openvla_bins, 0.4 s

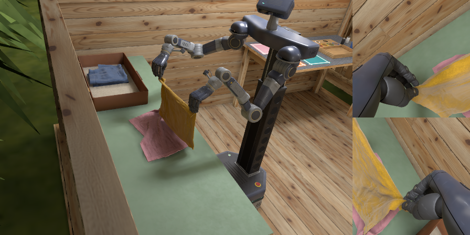R -101 -254 1861, -16 88 44, -44 33 -84, 0, tips 21 42 124, 22 55 127, 5 40 122, -13 47 122, -27 49 109. L 87 -47 1596, -24 84 49, 84 -7 53, 0, tips 13 -38 124, 21 -52 126, 3 -52 127, -12 -47 122, -28 -49 109. Base. Camera 1165, 9 -81 -58

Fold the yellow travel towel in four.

129 128 128 128 127 127 0 128 128 128 128 128 128 128 128 128 128 128 128 128 128 128 128 128 128 128 128 128 0 128 128 128 128 128 128 128 128 128 128 128 128 128 128 128 128 128 128
